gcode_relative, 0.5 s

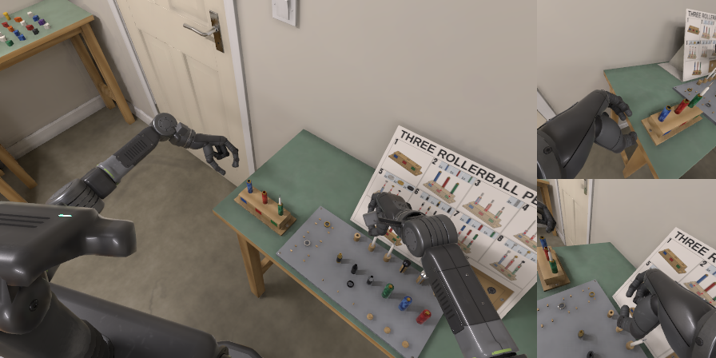R 491 -335 127, 6 31 -95, 99 14 10, 8, tips 17 31 107, 18 63 108, 6 44 74, -10 41 66, -21 39 59. L 614 88 59, -37 -56 -74, -84 55 1, 30, tips 15 -25 124, 23 -69 125, 6 -69 125, -10 -40 66, -21 -39 60. Base. Camera 17 -259 868, 57 21 -79, 29 -96 -5

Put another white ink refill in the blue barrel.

T1 G91 G1 X-1.1 Y-24.8 Z-23.3 A-13.8 B-2.2 C11.0 S7.3
T2 G91 G1 X0.0 Y0.0 Z0.0 A0.0 B0.0 C0.0 S30.2
